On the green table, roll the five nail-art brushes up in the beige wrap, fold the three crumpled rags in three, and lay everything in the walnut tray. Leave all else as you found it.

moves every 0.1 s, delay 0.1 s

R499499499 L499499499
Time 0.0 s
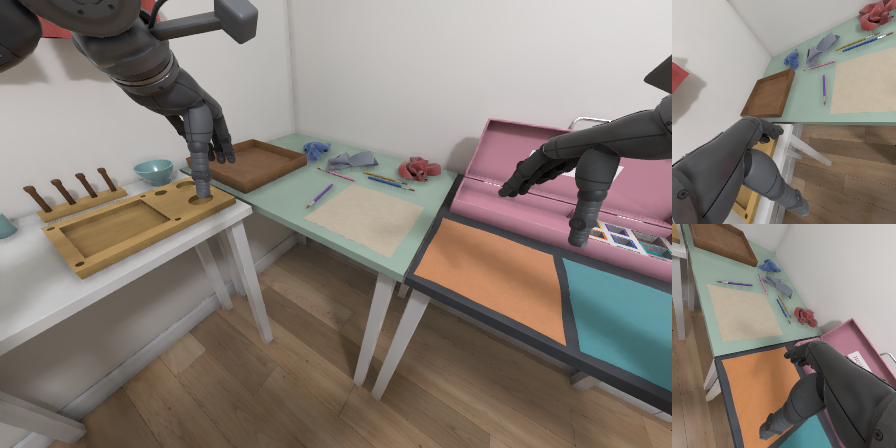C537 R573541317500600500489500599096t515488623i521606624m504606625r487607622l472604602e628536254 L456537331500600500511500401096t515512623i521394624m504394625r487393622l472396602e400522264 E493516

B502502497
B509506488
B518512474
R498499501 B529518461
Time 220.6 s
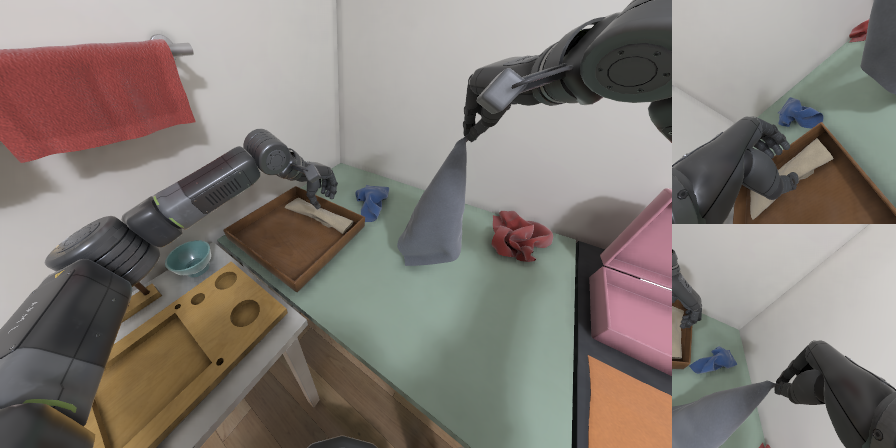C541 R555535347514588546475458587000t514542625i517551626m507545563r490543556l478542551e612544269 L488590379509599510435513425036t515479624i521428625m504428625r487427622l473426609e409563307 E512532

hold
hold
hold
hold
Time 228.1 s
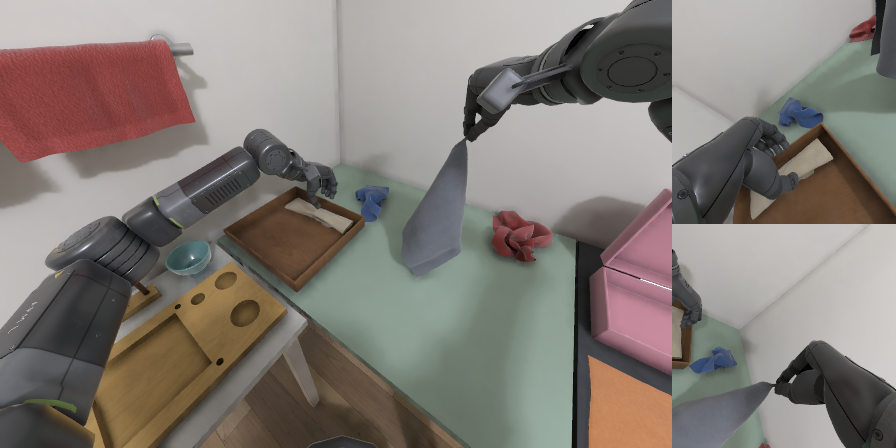C541 R555535347514588546475458587000t514542625i517551626m507545563r490543556l478542551e612544269 L488590379509599510435513425036t515479624i521428625m504428625r487427622l473426609e409563308 E512532

hold
hold
hold
hold
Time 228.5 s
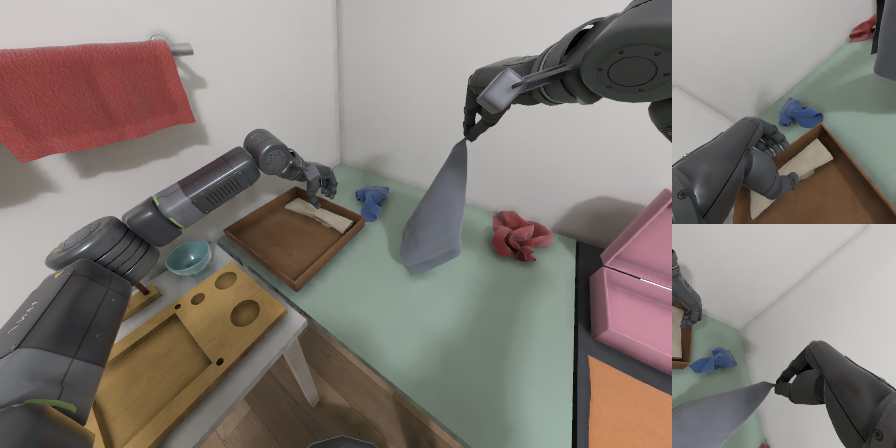C541 R555535347514588546475458587000t514542625i517551626m507545563r490543556l478542551e612544269 L488590379509599510435513425036t515479624i521428625m504428625r487427622l473426609e409563307 E512532

hold
hold
hold
hold
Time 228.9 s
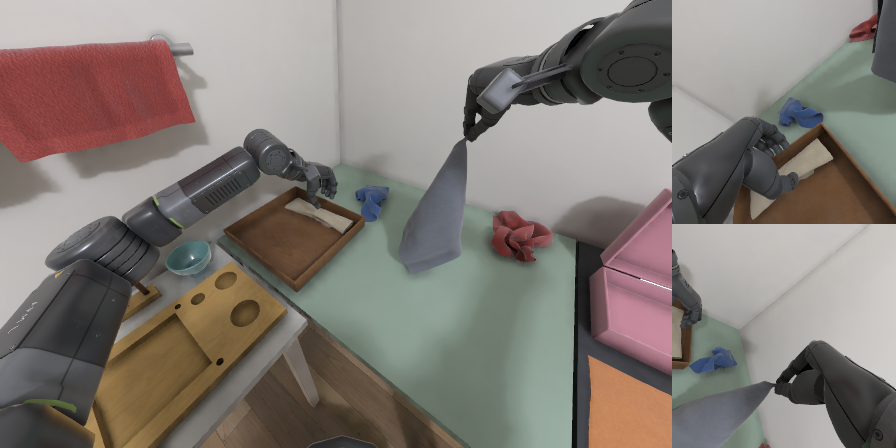C541 R555535347514588546475458587000t514542625i517551626m507545563r490543556l478542551e612544269 L488590379509599510435513425036t515479624i521428625m504428625r487427622l473426609e409563308 E512532

hold
hold
hold
hold
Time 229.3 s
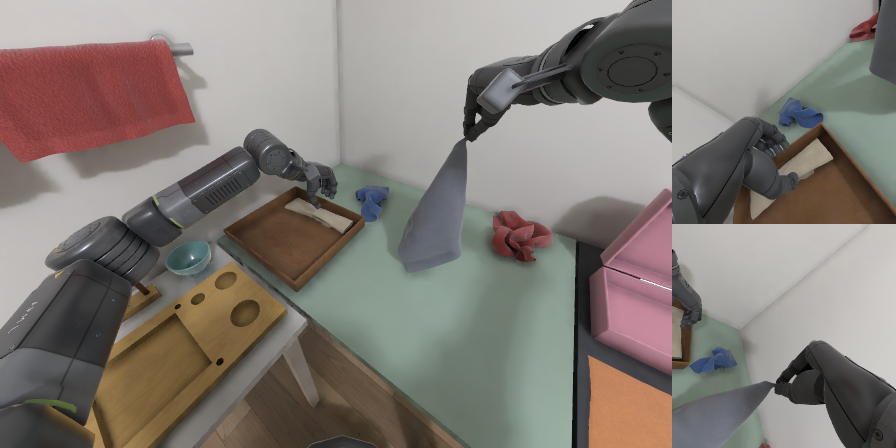C541 R555535347514588546475458587000t514542625i517551626m507545563r490543556l478542551e612544269 L488590379509599510435513425036t515479624i521428625m504428625r487427622l473426609e409563308 E512532

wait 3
R500498498501497500500
R500498497501493499500
R500498496500491499500
R500499496500489499500
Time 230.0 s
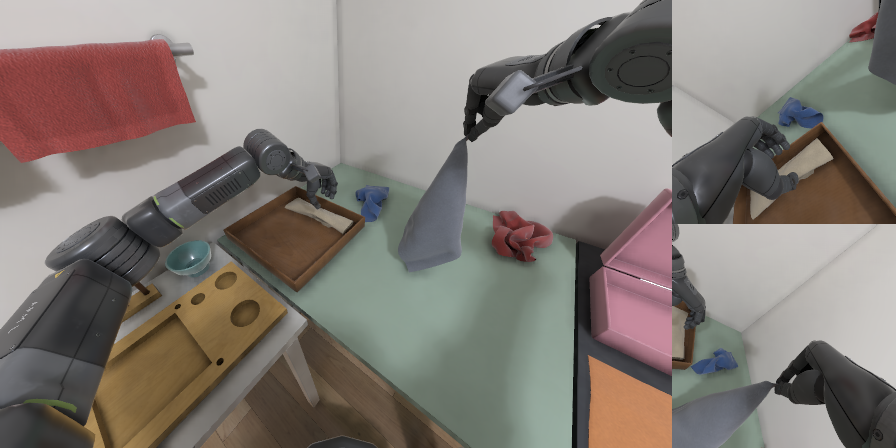C541 R555535347511587547468458585000t514542625i517551626m507545563r490543556l478542551e613546268 L488590379509599510435513425036t515479624i521428625m504428625r487427622l473426609e409563308 E512532

R500499496500488498500
R501499495500488498500
R500498495500487498500
R500499495500485498500
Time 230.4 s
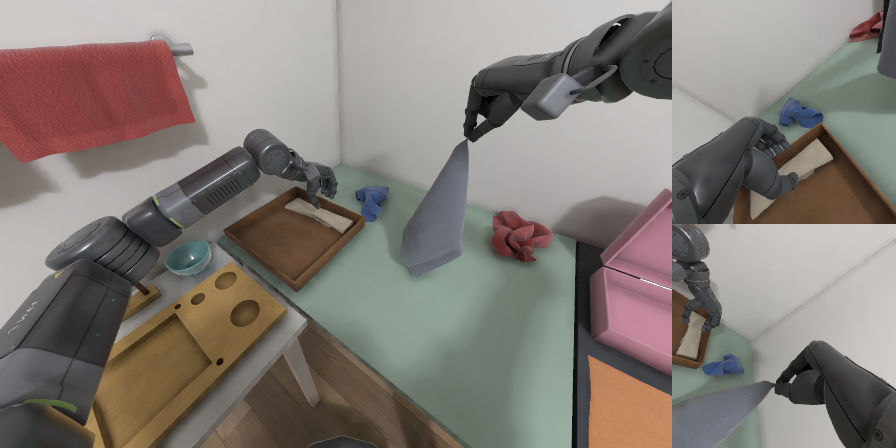C541 R555535346506587548453459579000t514542625i517551626m507545563r490543556l478542551e615548266 L488590379509599510435513425036t515479624i521428625m504428625r487427622l473426609e409563308 E512532

R500499495500484498500
R500499495499484498500
R500498495499483498500
R500498494500482498500
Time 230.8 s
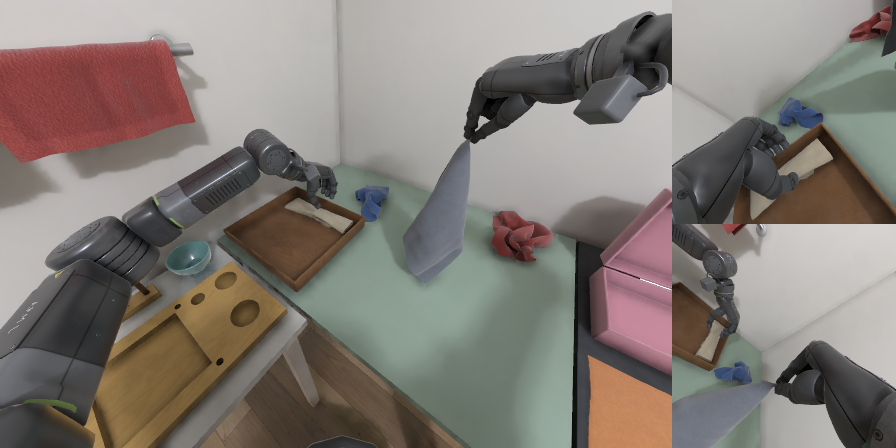C541 R554535344499588548438461569000t514542625i517551626m507545563r490543556l478542551e616549265 L488590379508599510435513425036t515479624i521428625m504428625r487427622l473426609e409563308 E512532

R500499494500482498500
R500499494500482498500
R499498495500482497500
R499499495500482497500
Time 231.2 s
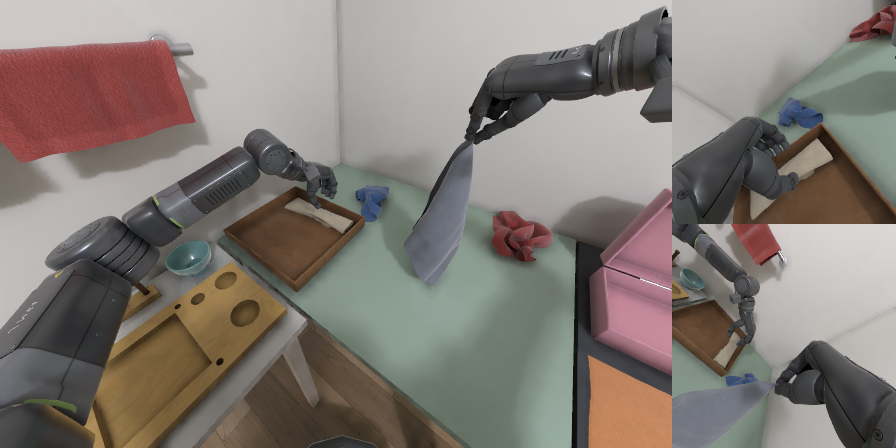C541 R554534342489588547421464549000t514541625i517551626m507545563r490543556l478542551e616551265 L488590379508599510435513425036t515479624i521428625m504428625r487427622l473426609e409563308 E512532

R499499495499481497500
R500499495499481498500
R500498495500482498500
R499499495500482497500
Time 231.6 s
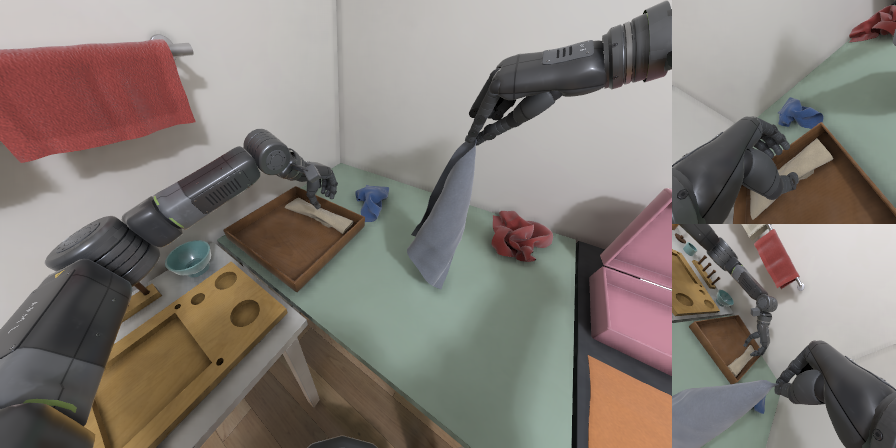C541 R554534341481589542411466530000t514541625i517551626m507545563r490543556l478542551e614552267 L488590379508599510435513425036t515479624i521428625m504428625r487427622l473426609e409563308 E512532

R499499495500483497500e492495508
R499498495500483497500
R500498495500484498500
R499498495499485498500
